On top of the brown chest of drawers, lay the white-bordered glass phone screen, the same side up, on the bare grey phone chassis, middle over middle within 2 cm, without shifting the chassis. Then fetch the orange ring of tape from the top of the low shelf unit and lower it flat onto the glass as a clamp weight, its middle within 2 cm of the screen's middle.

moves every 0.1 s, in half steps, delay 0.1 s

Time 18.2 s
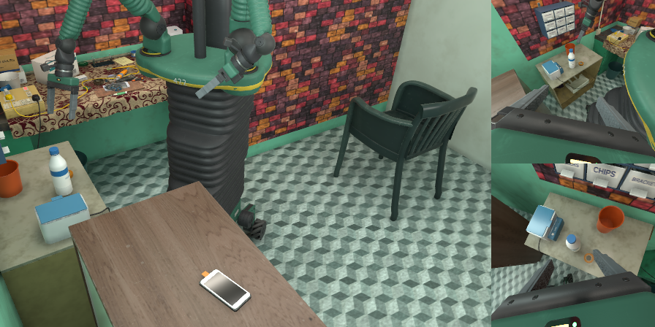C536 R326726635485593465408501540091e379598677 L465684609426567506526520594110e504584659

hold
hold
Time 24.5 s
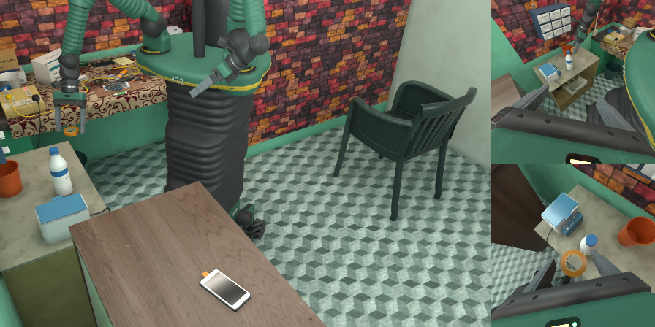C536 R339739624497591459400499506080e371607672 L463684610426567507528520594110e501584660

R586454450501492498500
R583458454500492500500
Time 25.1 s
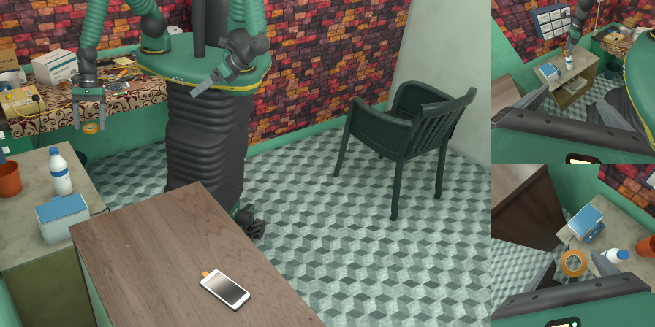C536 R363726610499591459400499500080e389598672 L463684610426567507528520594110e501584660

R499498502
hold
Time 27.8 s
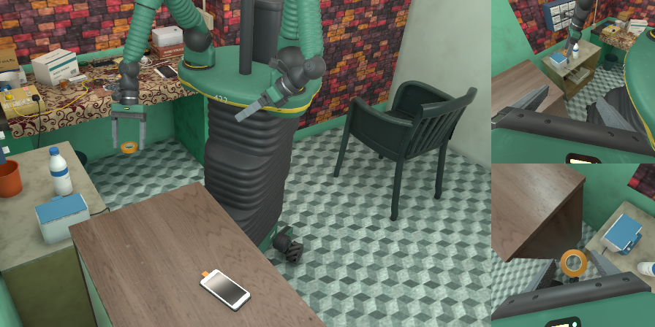C536 R406726577496591459400500509080e435598639 L505684568427567514536520591110e545584617

B515569486
B515570486
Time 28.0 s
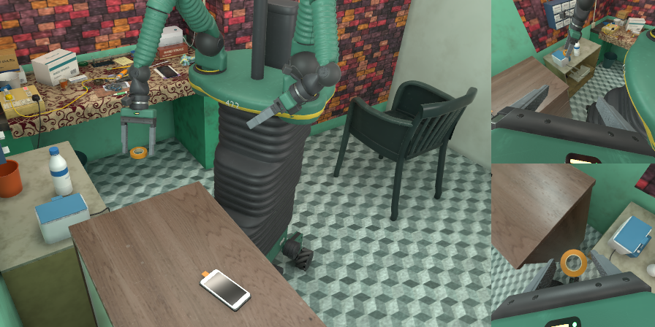C536 R418726567495591459401500511080e451598626 L517684555427567516539520590110e561584600

B516571486
B516571486
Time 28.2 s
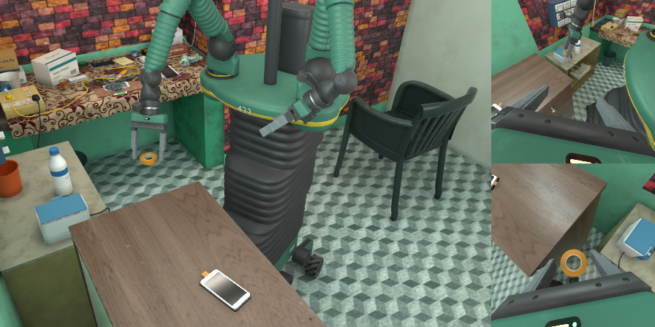C536 R428726558494591459401500513080e462598616 L526684545428567518541520589110e572584589

B515570486
B515570486
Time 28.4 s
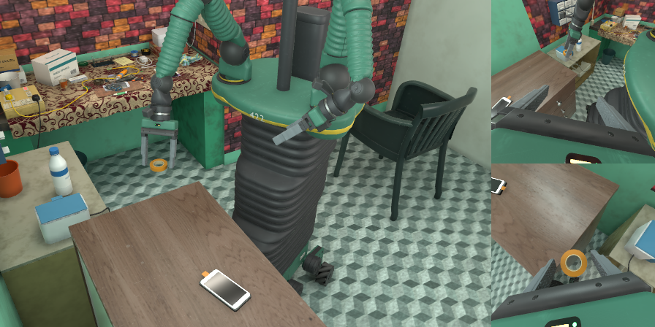C536 R437726549494591460401500516080e473598606 L536684533428567519542520588110e582584577

B515569486
B515567486
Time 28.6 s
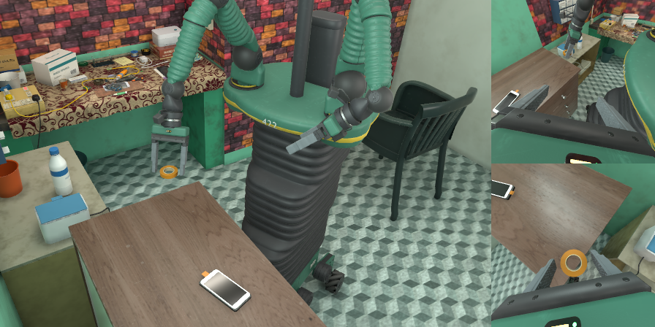C536 R444726542493591460401500517080e478598601 L543684525428567520544520587110e587584570

B515565487
B514562487
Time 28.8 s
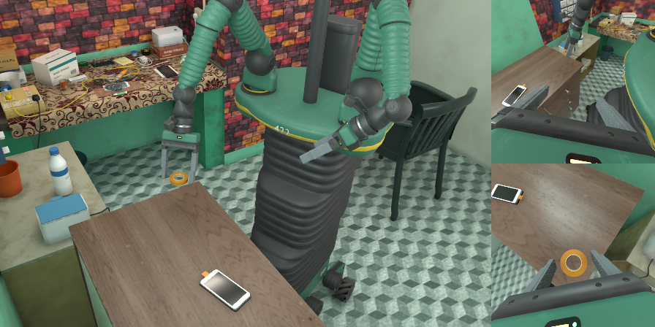C536 R453726534492591460402500519080e488598592 L551684514429567522546520587110e596584558

B513559488
B512557489
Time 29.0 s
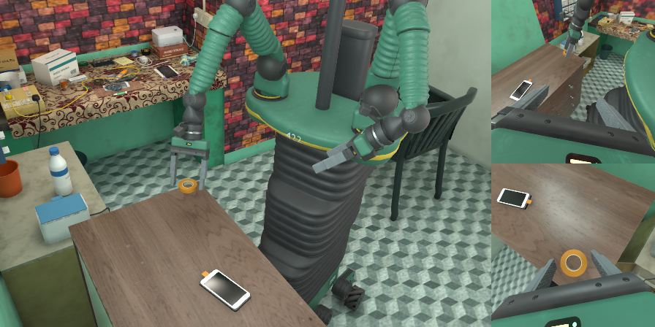C536 R461726525491591460402500521080e497598583 L559684503429567524547520586110e604584547

B511553489
B511549490
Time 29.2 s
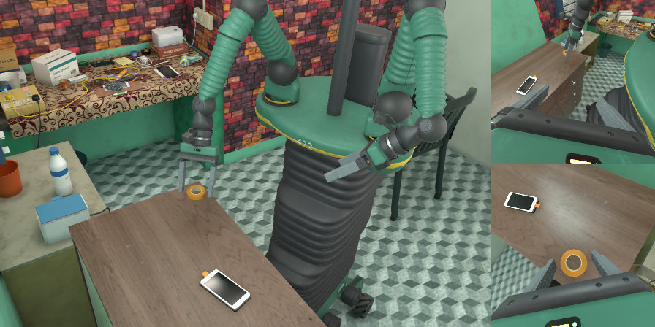C536 R468726518490591460403500523080e506598574 L565684494430567525549520585110e612584537

B510545491
B508540492
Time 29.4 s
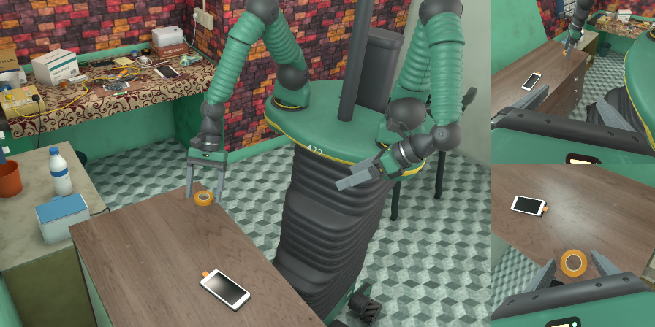C536 R474726511490591460403500524080e512598567 L571684486430566526550520584110e618584528

B507535493
B507530494
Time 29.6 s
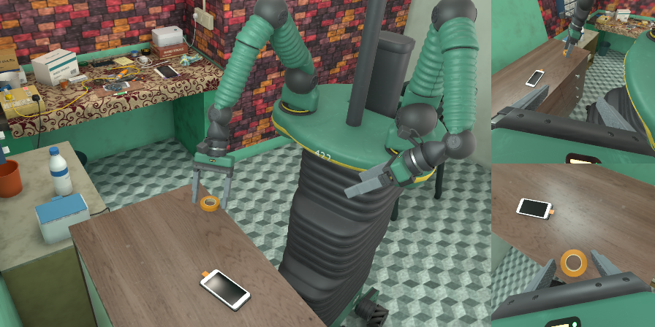C536 R480726504489591461403500526080e520598558 L576684478430566527551520583110e626584517

B506525495
B504520496
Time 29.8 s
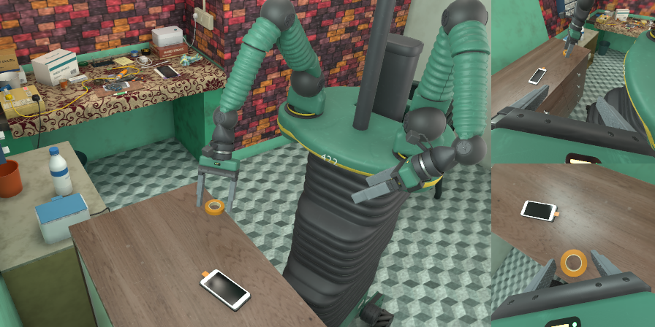C536 R482726501489591461404500526080e522598556 L578684475430566527552520583110e627584515

B503515497
B502509498
